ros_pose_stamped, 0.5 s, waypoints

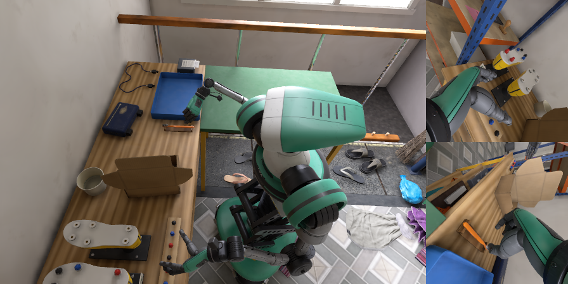R 293 -510 95, 59 -23 -77, 36 93 0, 24, tips 15 20 124, 15 74 125, 6 43 74, -10 40 66, -21 39 59. L 521 141 180, 54 -78 -33, -74 -62 27, 96, tips 15 12 123, 21 -106 124, 4 -106 125, -13 -107 122, -28 -104 102. Base. Camera 501 405 1094, -23 -57 -79, -94 33 3
right_pose: {position: {x: 0.2932, y: -0.5103, z: 0.0948}, orientation: {x: 0.173, y: 0.926, z: -0.063, w: 0.331}}
right_gripper: {position: 0.0242}
right_thumb: {thumb_x: 0.0151, thumb_y: 0.0195, thumb_z: 0.1242}
right_index: {index_x: 0.0152, index_y: 0.0742, index_z: 0.1254}
right_middle: {middle_x: 0.0064, middle_y: 0.0433, middle_z: 0.0740}
right_ring: {ring_x: -0.0097, ring_y: 0.0398, ring_z: 0.0662}
right_little: {little_x: -0.0211, little_y: 0.0389, little_z: 0.0593}
left_pose: {position: {x: 0.5206, y: 0.1405, z: 0.1799}, orientation: {x: 0.768, y: -0.270, z: 0.469, w: 0.342}}
left_gripper: {position: 0.0960}
left_thumb: {thumb_x: 0.0150, thumb_y: 0.0120, thumb_z: 0.1231}
left_index: {index_x: 0.0211, index_y: -0.1056, index_z: 0.1242}
left_middle: {middle_x: 0.0040, middle_y: -0.1062, middle_z: 0.1253}
left_ring: {ring_x: -0.0126, ring_y: -0.1069, ring_z: 0.1215}
left_little: {little_x: -0.0281, little_y: -0.1044, little_z: 0.1022}
base: {forward: 0.0000, left: 0.0000, turn_left: 0.000}

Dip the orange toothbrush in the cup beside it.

right_pose: {position: {x: 0.2976, y: -0.5128, z: 0.0777}, orientation: {x: 0.170, y: 0.926, z: -0.058, w: 0.333}}
right_gripper: {position: 0.0180}
right_thumb: {thumb_x: 0.0151, thumb_y: 0.0245, thumb_z: 0.1232}
right_index: {index_x: 0.0152, index_y: 0.0692, index_z: 0.1244}
right_middle: {middle_x: 0.0064, middle_y: 0.0435, middle_z: 0.0737}
right_ring: {ring_x: -0.0098, ring_y: 0.0397, ring_z: 0.0660}
right_little: {little_x: -0.0208, little_y: 0.0389, little_z: 0.0594}
left_pose: {position: {x: 0.5206, y: 0.1407, z: 0.1800}, orientation: {x: 0.768, y: -0.270, z: 0.469, w: 0.342}}
